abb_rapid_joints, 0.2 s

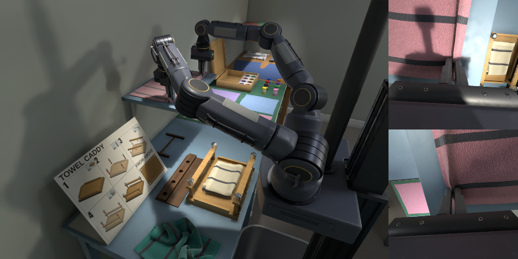R joints 28 46 45 53 -51 93 -85, 591 -360 359, 1 0 -100, 100 0 1, 5. L joints -5 70 70 46 -69 97 -45, 596 -34 360, 0 -17 -99, -100 1 -1, 6. Torso joints 592. Base. Camera 125 781 794, 34 -77 -54, -91 -41 0
T_ROB_R: MoveAbsJ [28.0,45.8,45.3,52.5,-50.7,92.6,-84.6], vmax, fine, tool0;
T_ROB_R: g_MoveTo 5.2;
T_ROB_L: MoveAbsJ [-4.6,69.9,69.6,45.5,-69.0,97.5,-44.7], vmax, fine, tool0;
T_ROB_L: g_MoveTo 5.6;
Set_torso [592.2];
Set_base [0.0,0.0,0.0];

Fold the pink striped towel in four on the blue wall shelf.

T_ROB_R: MoveAbsJ [28.1,43.7,45.9,52.8,-50.0,92.2,-84.7], vmax, fine, tool0;
T_ROB_R: g_MoveTo 6.8;
T_ROB_L: MoveAbsJ [-4.7,67.5,69.7,47.3,-68.7,97.2,-43.6], vmax, fine, tool0;
T_ROB_L: g_MoveTo 0.7;
